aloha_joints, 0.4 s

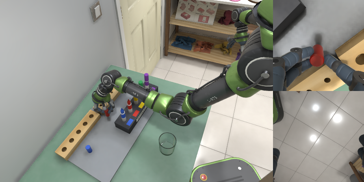R joints -3 55 20 2 -115 3, 660 -186 82, 0 0 -100, 100 0 0, 126, tips 0 -75 146, 12 74 147, -12 74 147. L joints 47 23 75 -29 -69 -131, 442 673 67, 0 0 -100, -3 100 0, 16, tips 0 16 146, 12 -16 147, -12 -16 147. Torso joints 675. Base. Camera -204 572 935, 64 -8 -76, -20 -98 -8
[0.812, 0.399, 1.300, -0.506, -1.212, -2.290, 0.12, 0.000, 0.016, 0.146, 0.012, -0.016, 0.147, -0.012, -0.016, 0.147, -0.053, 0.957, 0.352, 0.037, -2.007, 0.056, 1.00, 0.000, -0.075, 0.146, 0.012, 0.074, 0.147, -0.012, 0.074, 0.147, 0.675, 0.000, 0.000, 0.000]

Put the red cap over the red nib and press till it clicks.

[0.782, 0.363, 1.618, -0.481, -1.482, -2.401, 0.00, 0.000, 0.006, 0.142, 0.012, -0.008, 0.144, -0.012, -0.007, 0.144, -0.052, 0.957, 0.352, 0.037, -2.007, 0.056, 1.00, 0.000, -0.075, 0.146, 0.012, 0.074, 0.147, -0.012, 0.074, 0.147, 0.675, 0.000, 0.000, 0.000]
